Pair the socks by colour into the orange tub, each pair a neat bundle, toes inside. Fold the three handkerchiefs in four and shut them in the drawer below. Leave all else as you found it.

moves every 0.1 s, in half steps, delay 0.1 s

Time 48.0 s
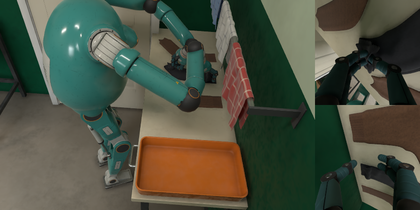C546 R574722508540591512409540505049t500466645i512532647m488532647e536675427 L537735556476585547541553426000t500509646i512493646m488495647e501658576

hold
hold
L500498500m500518491
L500496500t500485492i500510495m500511494
L500496500t500500497i500497498m500497497
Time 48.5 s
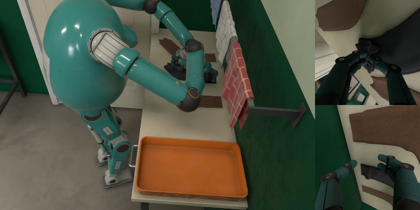C546 R574722508540591512409540505049t500466645i512532647m488532647e536675427 L536735556476585547541553426000t500509646i512493647m488494647e501657576

Lt500510500i500489500m500488499
Lt500512500i500488500m500487500
Lt500511501i500490501m500488501
Lt500504501i500496501m500495501
Lm500499500
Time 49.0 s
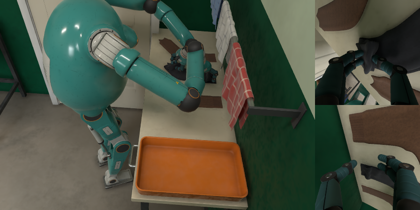C546 R574722508540591512409540505049t500466645i512532647m488532647e536675427 L536735556476585547541553426023t500521645i512481646m488481646e501657576

Lt500499500
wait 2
L503490495t500503500i500497500m500497500
L505480487498500499500t500507500i500493500m500493500
L508472486494500498500m500494500
L507470487493500496500
